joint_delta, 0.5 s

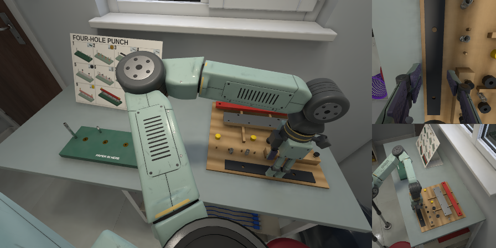R joints -52 109 80 128 69 86 -3, 574 -99 55, -1 -1 -100, 96 28 -1, 48. Torso joints 555. Base. Camera 228 35 504, 62 30 -73, 43 -90 0

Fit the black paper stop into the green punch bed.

R505485539513537477491500 B500500500
